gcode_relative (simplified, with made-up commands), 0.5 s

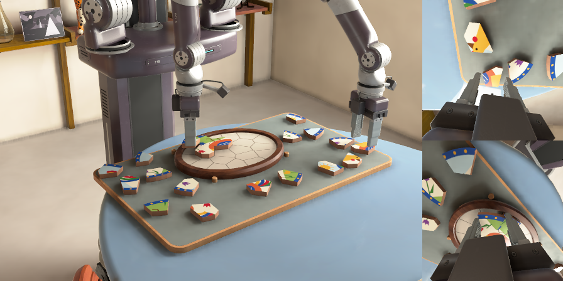R 297 -89 69, 0 0 -100, -82 57 0, 55. L 558 297 57, 0 0 -100, -99 16 0, 53. Base. Camera 1406 -833 688, -73 53 -43, 59 81 0

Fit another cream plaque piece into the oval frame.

T1 G91 G1 X0.0 Y-0.4 Z0.1 A0.0 B0.0 C0.0 S46.1
T2 G91 G1 X0.4 Y0.1 Z-0.5
